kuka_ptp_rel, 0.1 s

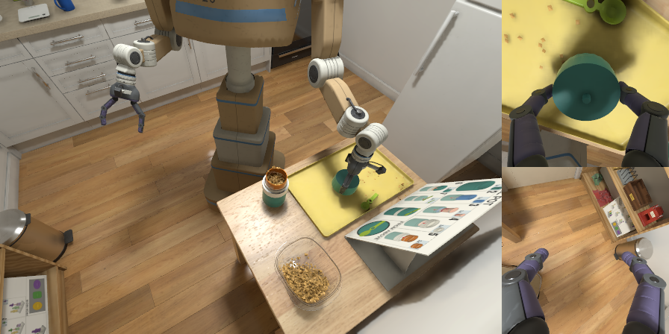R joints -14 4 -2 125 20 -71 56, 380 -339 208, 61 -13 -78, 19 -93 31, 106, tips 0 -62 146, 0 61 147. L joints 17 7 31 65 22 -82 109, 339 490 53, 0 0 -100, 95 -31 0, 81, tips 0 50 146, 0 -48 147. Torso joints 652. Base. Camera 871 262 805, -56 -15 -82, -23 97 -2

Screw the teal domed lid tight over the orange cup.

R: GRIP(106.1)
L: PTP_REL {A1 0.57, A2 0.94, A3 -2.61, A4 2.43, A5 0.60, A6 -3.53, A7 -0.22}
L: GRIP(66.3)
